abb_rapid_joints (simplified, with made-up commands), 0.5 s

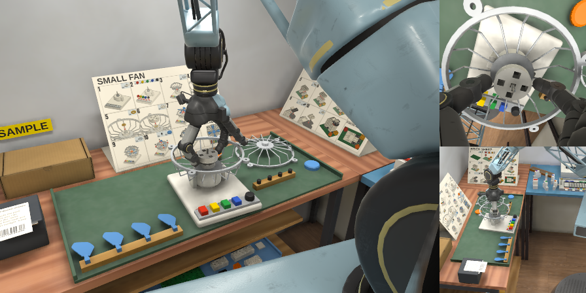R joints -20 45 -25 104 28 36 42, 724 3 119, 2 -3 -100, 45 -89 4, 63, tips 0 -44 170, 30 124 158, 0 42 171, -30 116 164. Torso joints 571. Camera -49 235 566, 84 -29 -46, -32 -95 1
MoveAbsJ [-20.1,44.8,-25.5,104.2,28.0,35.9,41.5], v10, fine, tool0;
g_MoveTo 62.8;
Set_thumb [0.0,-44.2,170.0];
Set_index [30.3,123.5,157.6];
Set_middle [0.0,41.9,171.1];
Set_ring [-30.3,116.4,164.1];
Set_torso [571.4];

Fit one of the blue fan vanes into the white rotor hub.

MoveAbsJ [-21.1,44.1,-26.9,104.4,28.5,36.9,41.1], v20, fine, tool0;
g_MoveTo 62.1;
Set_thumb [0.0,-43.3,167.7];
Set_index [30.3,123.5,157.5];
Set_middle [0.0,40.9,169.6];
Set_ring [-30.3,124.6,157.0];
